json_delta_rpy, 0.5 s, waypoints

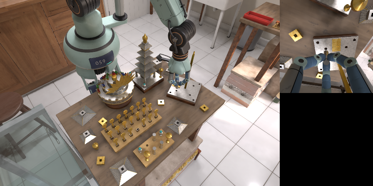R 462 214 85, 2 8 -100, 0 100 8, 5, tips 0 -11 146, 9 5 147, -9 5 147. Base. Camera 856 -201 655, -57 31 -76, 51 86 -3

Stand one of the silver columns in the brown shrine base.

{"arm": {"position": {"x": 0.1, "y": 0.0, "z": -17.4}, "rotation": {"roll": -0.3, "pitch": -0.4, "yaw": 0.2}, "grip": 0.00, "thumb": {"thumb_x": 0.0, "thumb_y": 8.4, "thumb_z": -4.1}, "index": {"index_x": -11.9, "index_y": -7.1, "index_z": -6.9}, "middle": {"middle_x": 11.5, "middle_y": -6.4, "middle_z": -6.8}}, "base": {"forward": -0.2, "left": -0.3, "turn_left": 0.0}}
